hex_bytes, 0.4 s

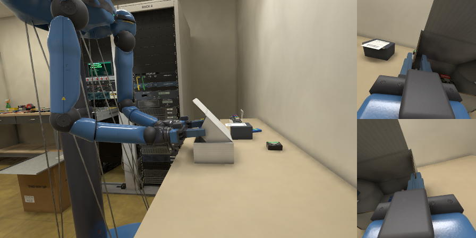R 85 178 758, 97 -7 -22, -22 4 -98, 2. L 120 177 952, 99 -8 -12, -12 -4 -99, 24. Base. Camera 304, -1 16 99, 100 6 0

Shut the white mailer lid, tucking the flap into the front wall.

800800800800800800FF98BC86351963867094877C800800800
